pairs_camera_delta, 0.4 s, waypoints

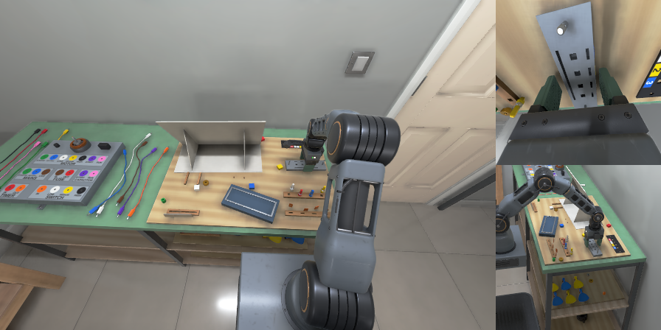R 259 -10 817, 0 65 76, 1 -76 65, 64. Base. Head 2 50. Camera 661, 0 -64 -77

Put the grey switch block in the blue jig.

position x=+1 y=+5 z=+8 rotation rx=+0.1 ry=+0.0 rz=+0.0 | base forward=+0 left=+0 turn_left=+0.0
